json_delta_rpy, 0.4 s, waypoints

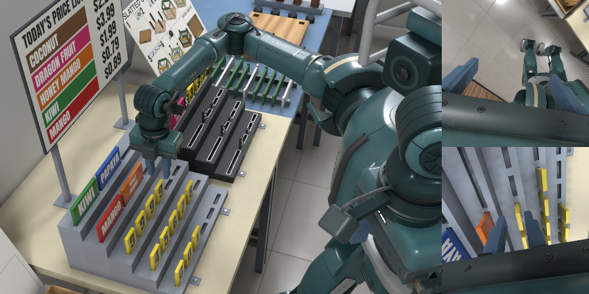R 463 -279 167, 0 -1 -100, -86 51 0, 28. L 269 318 543, 0 0 -100, 0 -100 0, 110. Base. Camera 516 598 1025, -17 -73 -67, -98 21 1

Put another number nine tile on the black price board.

{"right": {"position": {"x": 5.2, "y": 15.1, "z": -38.9}, "rotation": {"roll": 0.2, "pitch": -0.1, "yaw": -0.1}}, "left": {"position": {"x": -0.2, "y": -0.3, "z": 0.1}}, "base": {"forward": -0.1, "left": 0.0, "turn_left": 0.0}}
